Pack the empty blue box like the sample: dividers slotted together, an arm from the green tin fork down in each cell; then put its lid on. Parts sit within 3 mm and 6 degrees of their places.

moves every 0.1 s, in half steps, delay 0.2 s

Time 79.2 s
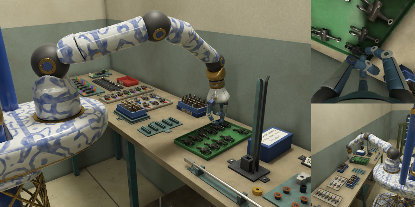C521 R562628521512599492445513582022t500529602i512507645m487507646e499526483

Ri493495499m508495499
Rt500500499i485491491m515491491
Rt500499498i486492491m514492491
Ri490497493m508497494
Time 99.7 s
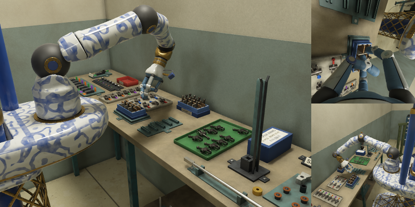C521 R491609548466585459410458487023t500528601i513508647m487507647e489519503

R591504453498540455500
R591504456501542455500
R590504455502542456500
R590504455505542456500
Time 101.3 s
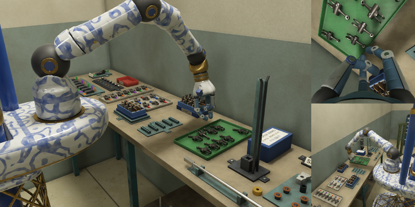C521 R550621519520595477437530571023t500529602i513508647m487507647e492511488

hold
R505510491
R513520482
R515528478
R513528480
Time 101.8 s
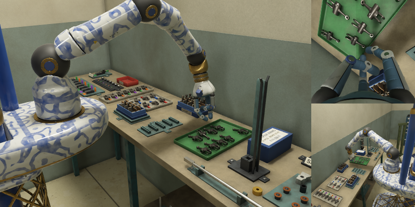C521 R551622518520595477437530571023t500529602i513508647m487507647e493513488

R509528487
R507522493
R501512499
R500510497i501502501m499502501
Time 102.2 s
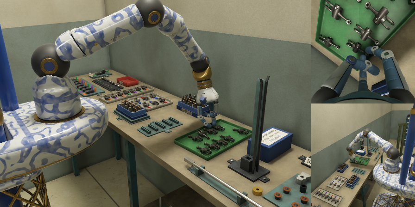C521 R554628515520595478437530571022t500529602i513507646m487507646e494516487

Ri503504502m497504502
Ri504506503m496507503
Rt500500499i492498499m508499499
Rt500499498i484492490m516493490
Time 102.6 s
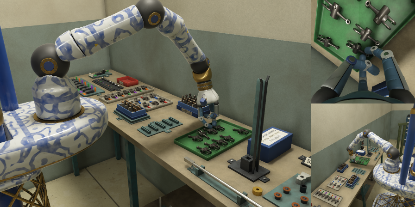C521 R554628515520595478437530571021t500528602i512506646m488506646e494516487

hold
Ri490497493m510497493
Ri490501496m510501496
Rt500501501i490502496
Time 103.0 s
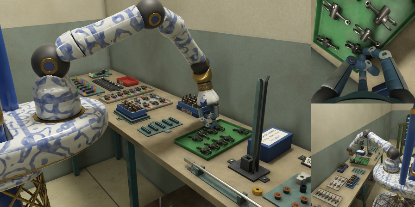C521 R554629515520595478437530571013t500528600i508500643m492501642e495517487

Rt500501502
hold
hold
hold
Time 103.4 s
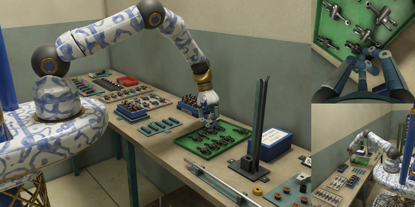C521 R554629515520595477437530571014t500528602i508502643m492502643e495517487

hold
R500482500
R499464501
R494444503500498503500
R485434508496494507500
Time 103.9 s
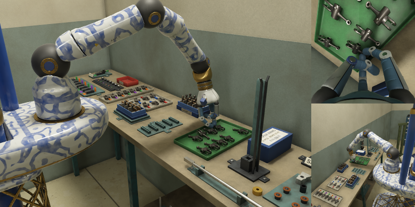C521 R554625515520595478437530571015t500529602i508503643m492503644e494514487

R460440520492484517500
R434454534490476526500
R416468542489470533500
R406478547488466537500e496502516
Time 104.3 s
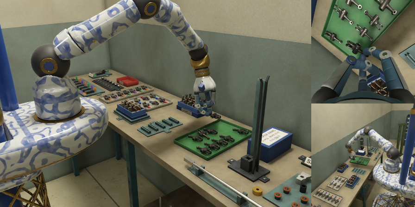C521 R545613519512596475426526563015t500529602i508503643m492503644e490507486

R405484548489464539500
R405486548490464540500
R402486548492464541500
R402486548496466543500
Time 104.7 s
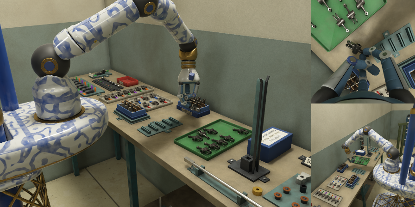C521 R525609528494595468409508540015t500529602i508503643m492503644e489508490

R402486548498466544500
R402486548501466544500
R403488550501468544500
R403486547503470544500
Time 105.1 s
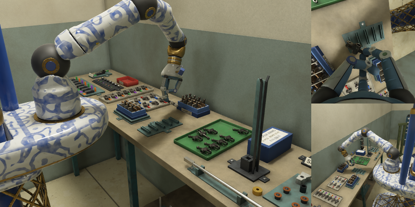C521 R503606538475589462403480515015t500529602i508503643m492503644e489511497

R403488547508470545500
R403488547509472546500e504542528
R405486548509474546500e503546530
R403486547512474546500e500546533
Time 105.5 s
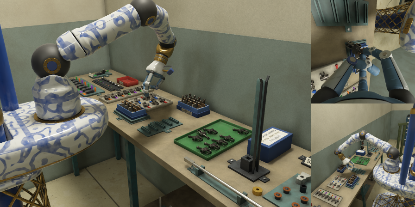C521 R482603548457580458414450493014t500528602i508503643m492503644e489518503

R404486545515476543500
R409490544515478543500
R424500539512482541500
R440514530507486536500
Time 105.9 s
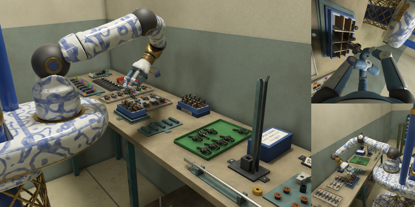C521 R461600557441567455437427473015t500529602i508503643m492503644e488527510

R467524516503494524500
R487528505496500513500
R499520499
R500508500499500501500
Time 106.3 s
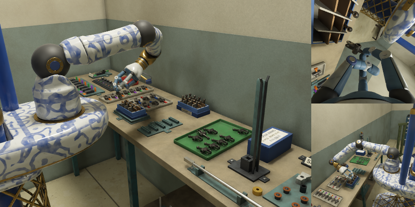C521 R453604561433556452454417468015t500529602i508503643m492503644e487538516

hold
hold
hold
R504506501500504500500t500498501i494500497m506500497
R506512503499506501500
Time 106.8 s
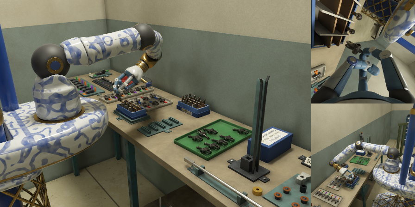C521 R453605561432555452454417469015t500529602i508503643m492503644e486539516

R506520505t500499500
R507524507t500500499
R512522511t500501498
R515516513i496499498m504499498
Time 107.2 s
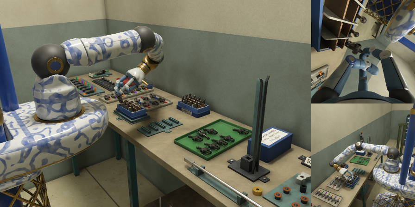C521 R454609562430554453454416470014t500527602i509503643m492504644e486543517

R509512508
R503512503
R504510498
R507510495
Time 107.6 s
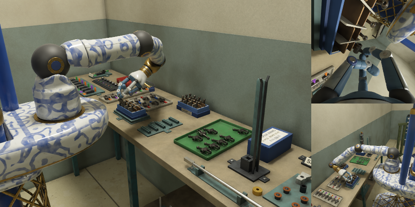C521 R456612564431555453454416470015t500528601i509503644m491503644e484546520

R507510495
R503510497
R500510500
R500510503
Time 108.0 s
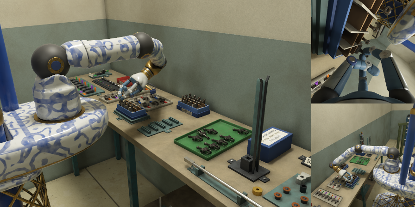C521 R457614563430555453454416471015t500528601i509503643m491503644e485547520

R503510506
R506508505
R506508505
R505508507
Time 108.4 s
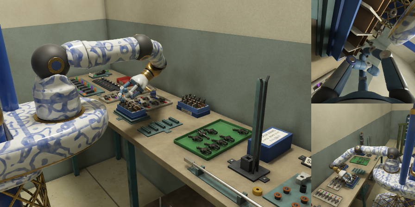C521 R458616564431555453454416470015t500528601i509503644m491503644e483550521

hold
hold
hold
Rt500499500i502501500m498501500
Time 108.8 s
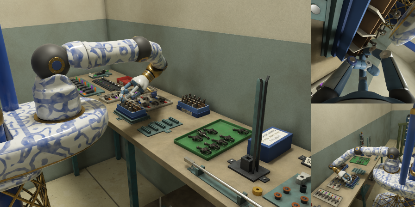C521 R458617565431555453454416470015t500528601i509503644m491503644e482551522

hold
hold
Rt500500499i502501500m498501500
Ri502501500m498501500
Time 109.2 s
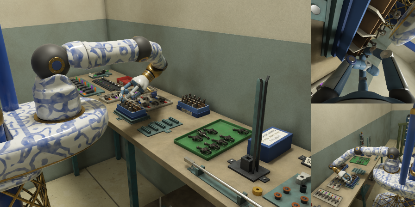C521 R458617565431555453454416470017t500527601i511504644m490504644e482551522

Ri502502500
Rt500499500m498501500
Ri502503501m498502501
Rt500499500i500502501m499502501
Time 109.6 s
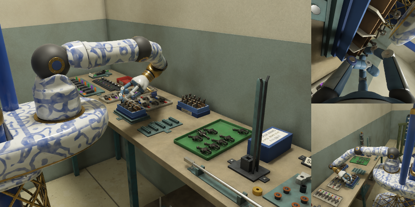C521 R458617565431555453454416470020t500527600i513505644m488505644e482551522

Rt500500499i499501501m501501501
hold
Rt500500498m501500501
R503498500t500501502i501501502m499501502
R507486504504502493500
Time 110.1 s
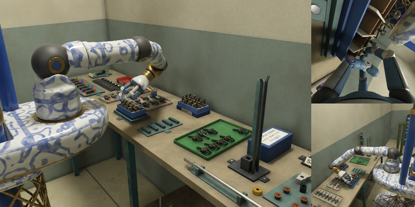C521 R458617565431555453454416470021t500527599i513507645m488507645e482551522

R513472506509502487500t500502503
R516458504513502477500t500501502
R521454495513504468500
R541464475501512460500t500500499
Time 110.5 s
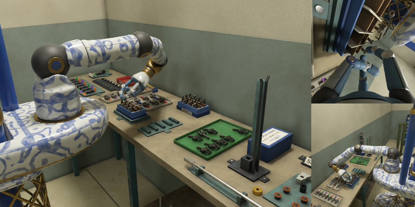C521 R461613566436564457446423466024t500528602i514508647m486508647e485542519

R563480457491522457500t500500498
R578494447484528453500
R585498442482532451500e508444459
R589502441482534451500t500500501e505452462
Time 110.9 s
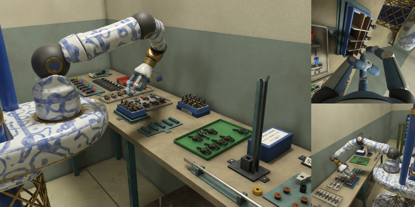C521 R473608559453580462421443478024t500528600i514508647m486508647e488525510

R589502441484536453500e498450466
R586502441488536454500t500500502
R586502441491536454500
R586504441492538452500
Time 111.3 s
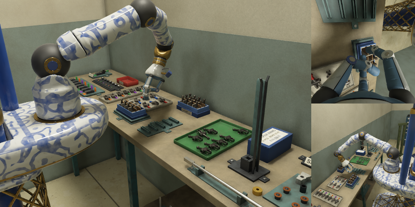C521 R493609547472589463404473507024t500528601i514508647m486508647e488514502

R586504441495538452500
R586502441499538453500
R586502441501540455500
R586504441504540455500
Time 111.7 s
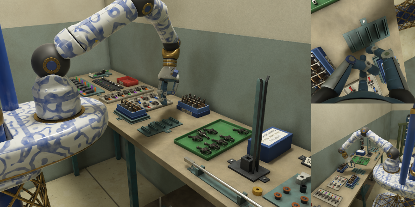C521 R512610534493593465407506535024t500528602i514508647m486508647e486506496

R586504441506540454500
R584506441511538456500e495482479
R578512444511536458500e499490483
R562526453509526470500
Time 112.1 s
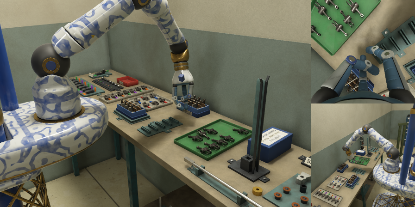C521 R531611522514594469427531561024t500528602i514508647m486508647e484501492

R542538466505516483500
R525538479
R512532487
R504518496
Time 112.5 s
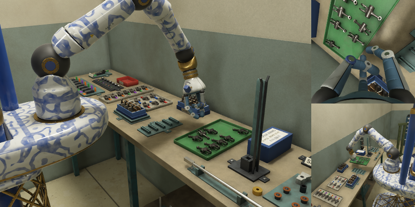C521 R542618514523593470442538572024t500528602i514508647m486508647e487503491

hold
R500500500500500497500
hold
hold
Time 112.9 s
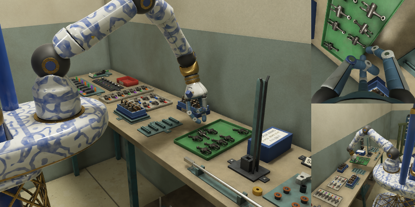C521 R543620513524592470442538572024t500528602i514508647m486508647e487505491

hold
hold
R505508491
R511520483
R515528478
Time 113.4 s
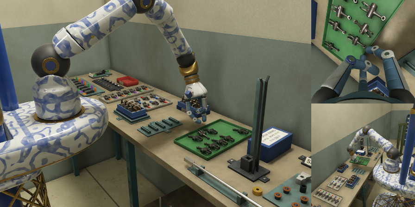C521 R543620513524592470442539572024t500528602i514508647m486508647e488505491

R513530480
R508526485
R504522493
R500512497
